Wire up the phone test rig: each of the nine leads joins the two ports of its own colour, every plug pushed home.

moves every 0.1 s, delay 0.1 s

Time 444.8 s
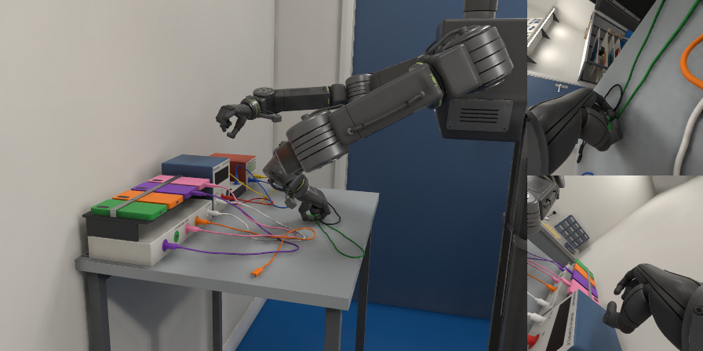C513 R473550601453577458461439431006t515526590i515553592m506536562r491534555l482533550e574523634 L532603570494591542403504477000t515462591i515447590m505464562r492466555l482467550e524534483

Lt500499499i500500501
Lt501497497i501503500m500500498r500500498l501500498
Lt501497497m500500497
Lr500500497
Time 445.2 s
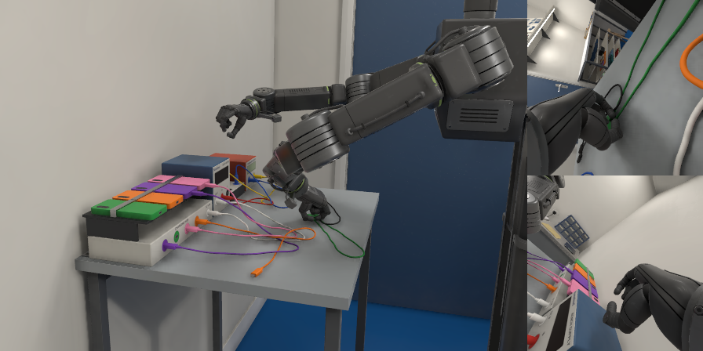C513 R473550601452577458461439431006t515526590i515553592m506536562r491534555l482533550e574523634 L532602571494591542403504477000t515461590i515447590m505464560r492466554l482467548e524534483

Li500503500m500500497l500500498
Lm500500497r500500498
Lr500500498l500500498
Lm500500497r500500498l500500498
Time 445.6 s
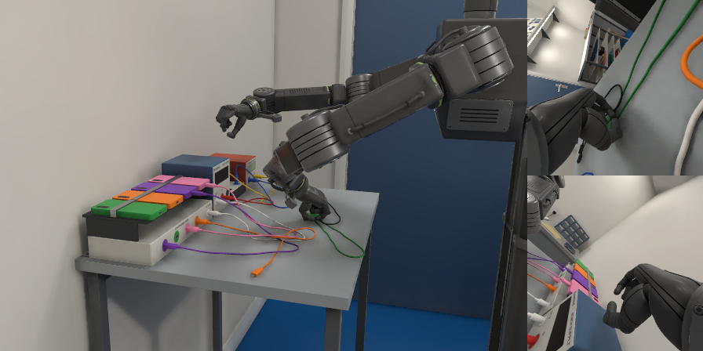C513 R473550601452577458461439431006t515526590i515553592m506536562r491534555l482533550e574523634 L532602570494591542403504477000t515461589i515448590m505464557r492466551l482467546e524534483

hold
Lm500499498r500500498l500499498
hold
Lr499499498
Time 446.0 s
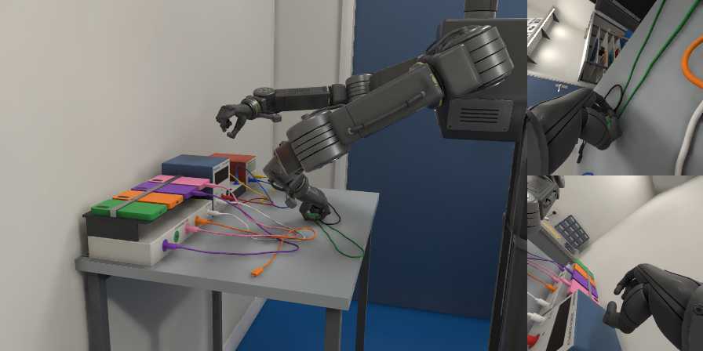C513 R473550601452577458461439431006t515526590i515553592m506536562r491534555l482533550e574523634 L532602571494591542403504477000t515459588i515448590m505463554r492466549l482466544e524534483

Ll500499499
L500502500
L500501500r500499499
L500500500
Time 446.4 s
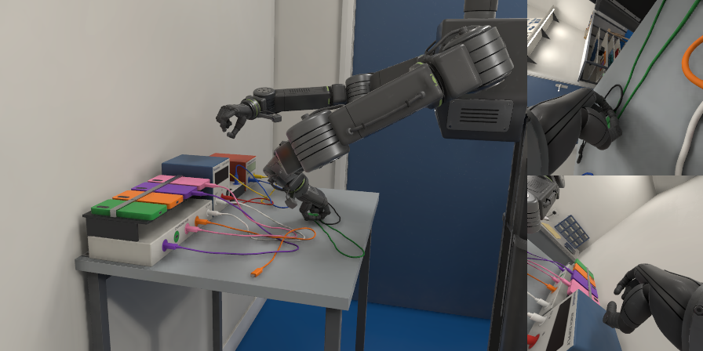C513 R473550601453577458461439431006t515526590i515553592m506536562r491534555l482533550e574523634 L532602571494591542403504477000t515459588i515448590m505463554r491465548l482465544e524534483

L500498499r500499500
L500497499
L500492499i500502500
L501486499t499500502i500502501m500501508r500502507l501502507e495490498
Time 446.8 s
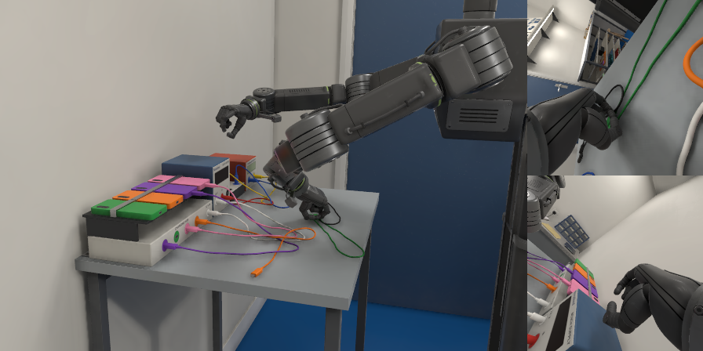C513 R473551601453577458461439431006t515526590i515553592m506536562r491534555l482533550e574523634 L532601571494591542403504477000t515459588i515449591m505463554r491464548l482465543e524533482

L501482499i500504501e494489498
L501483499r500501506e495490498
L501488499i501505500e497494499
Li501506500
